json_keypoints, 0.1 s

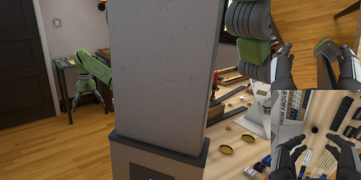R 508 -551 102, -1 0 -100, -22 -97 0, 55, tips 18 -35 146, 18 35 147, -18 36 147, -18 -35 147. L 129 463 128, 0 0 -100, 70 -71 0, 126, tips 18 74 147, 18 -74 147, -18 -74 147, -18 74 147. Base. Camera -569 -149 599, 83 40 -40, 43 -90 -2
{"right": {"points": [508.3, -551.4, 222.2, 515.9, -515.1, 102.1, 499.2, -587.9, 102.3], "thumb": [18.3, -35.2, 146.3], "index": [18.4, 35.5, 146.6], "middle": [-18.4, 35.5, 146.7], "ring": [-18.4, -35.0, 146.7]}, "left": {"points": [129.0, 463.4, 247.8, 179.9, 411.2, 127.7, 77.7, 515.6, 127.9], "thumb": [18.4, 74.0, 146.6], "index": [18.4, -74.1, 146.5], "middle": [-18.4, -74.1, 146.5], "ring": [-18.4, 74.1, 146.5]}, "base": [0.0, 0.0, 0.000]}

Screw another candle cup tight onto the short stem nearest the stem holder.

{"right": {"points": [508.4, -549.9, 198.9, 515.4, -513.4, 78.9, 501.5, -586.7, 78.9], "thumb": [18.4, -35.8, 146.3], "index": [18.4, 35.7, 146.6], "middle": [-18.4, 35.7, 146.7], "ring": [-18.4, -34.9, 146.7]}, "left": {"points": [128.6, 463.1, 248.0, 179.6, 411.0, 127.8, 77.3, 515.4, 128.1]}}
